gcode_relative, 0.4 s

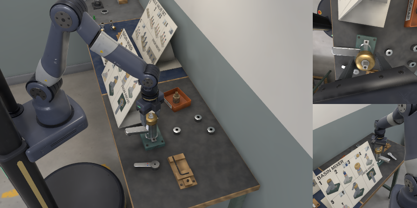R 307 -352 1009, 0 0 -100, 100 -3 0, 64. Base. Camera -256 -941 1870, 51 51 -69, 70 -72 -1

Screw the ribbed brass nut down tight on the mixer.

G91 G1 X0.2 Y-0.4 Z-0.5 A0.1 B-0.1 C10.9 S63.6
